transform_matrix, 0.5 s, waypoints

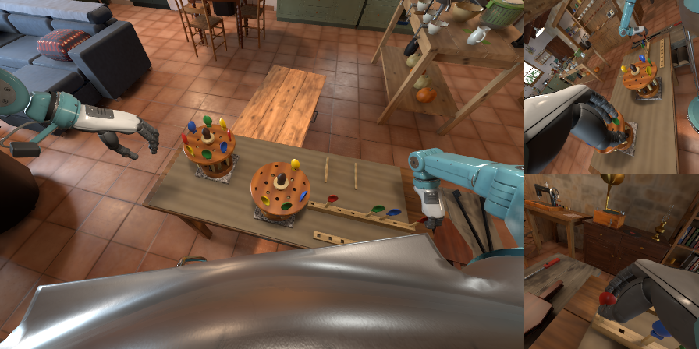R 219 -618 157, -18 -44 -88, -93 36 0, 24, tips 15 27 125, 21 66 126, 5 67 125. L 408 249 425, 0 0 -100, -39 92 0, 28, tips 15 -25 125, 22 -68 126, 4 -68 125. Base. Camera 87 -9 782, 52 -7 -85, -13 -99 0
right matrix: -0.316 -0.932 -0.177 0.219 -0.820 0.362 -0.444 -0.618 0.477 0.005 -0.879 0.157; gripper: 0.024; thumb: 0.015 0.027 0.125; index: 0.021 0.066 0.126; middle: 0.005 0.067 0.125
left matrix: -0.921 -0.389 0.001 0.408 -0.389 0.921 -0.002 0.249 0.000 -0.002 -1.000 0.425; gripper: 0.028; thumb: 0.015 -0.025 0.125; index: 0.022 -0.068 0.126; middle: 0.004 -0.068 0.125
base: 0.000 0.000 0.000

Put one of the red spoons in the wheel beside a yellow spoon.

right matrix: -0.328 -0.928 -0.175 0.219 -0.820 0.372 -0.436 -0.617 0.469 0.000 -0.883 0.151; gripper: 0.012; thumb: 0.015 0.034 0.125; index: 0.021 0.060 0.126; middle: 0.005 0.062 0.125
left matrix: -0.923 -0.386 -0.004 0.407 -0.386 0.923 -0.001 0.249 0.004 0.001 -1.000 0.425; thumb: 0.015 -0.024 0.125; index: 0.021 -0.068 0.126
base: 0.000 -0.001 0.000
